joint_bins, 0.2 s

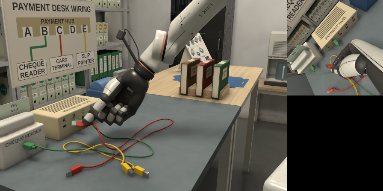R joints -14 17 117 60 27 10, 625 295 951, 3 88 -47, 69 -36 -63, 0, tips 22 65 176, 21 92 178, 10 64 89, -14 61 79, -31 60 72. Torso joints 490. Base. Camera 21 728 1223, 65 -71 -27, -74 -68 0

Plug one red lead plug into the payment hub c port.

137 132 121 110 148 157 1 128 128 128 128 128 128 128 128 128 128 128 128 128 128 128 128 128 128 128
